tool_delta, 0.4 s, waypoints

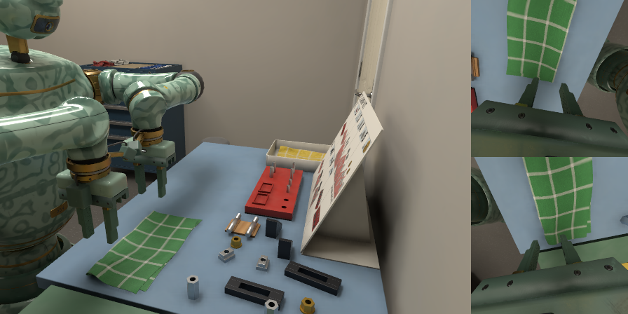R -245 352 513, 0 100 0, 96 1 -28, 42. L -192 351 692, 0 100 -1, -96 0 29, 42. Base. Camera 430, 1 36 93, 100 -2 0

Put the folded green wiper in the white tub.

R493487563499500500500 L508510564503500500500 B500500500
